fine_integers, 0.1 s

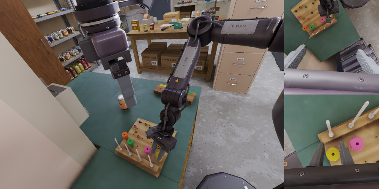R 478 46 92, 23 43 -87, 88 -47 0, 30. L 504 87 513, 0 0 -100, -71 71 0, 110. Base. Camera 348 277 677, 38 -66 -64, -91 -37 -17
47776,4623,9220,-24095,-14434,-6322,3000,50409,8726,51322,12035,-28988,-1,11000,0,0,0

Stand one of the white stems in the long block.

47752,4671,8863,-24093,-14428,-6338,2329,50436,8747,51310,12035,-28979,-26,11000,-3,-1,-1
